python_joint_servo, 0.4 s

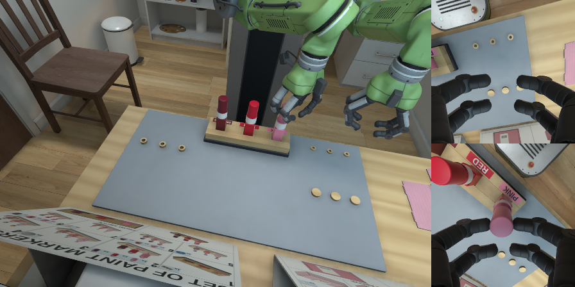R joints -44 -1 42 68 126 139 37, 395 99 891, 1 -2 -100, -68 73 -2, 23, tips 19 -21 131, 18 19 131, -18 15 130, -18 -15 130. L joints 12 -24 59 78 120 148 4, 424 271 915, 0 0 -100, 25 97 0, 30, tips 18 23 131, 18 -23 131, -18 -23 131, -18 23 131. Torso joints 770. Base. Camera 913 -11 1326, -65 -11 -76, -21 98 4
right.servo_j([-0.766, -0.026, 0.726, 1.188, 2.195, 2.428, 0.649])
right.gripper.move(0.023)
right.move_thumb(0.019, -0.021, 0.131)
right.move_index(0.018, 0.019, 0.131)
right.move_middle(-0.018, 0.015, 0.130)
right.move_ring(-0.018, -0.015, 0.130)
left.servo_j([0.209, -0.424, 1.024, 1.363, 2.093, 2.579, 0.063])
left.gripper.move(0.030)
left.move_thumb(0.018, 0.023, 0.131)
left.move_index(0.018, -0.023, 0.131)
left.move_middle(-0.018, -0.023, 0.131)
left.move_ring(-0.018, 0.023, 0.131)
torso.move(0.770)
base.move(0.000, 0.000, 0.000)

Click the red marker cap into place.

right.servo_j([-0.764, -0.021, 0.712, 1.189, 2.207, 2.411, 0.659])
right.gripper.move(0.019)
right.move_thumb(0.019, -0.019, 0.131)
right.move_index(0.018, 0.016, 0.130)
left.move_index(0.018, -0.022, 0.131)
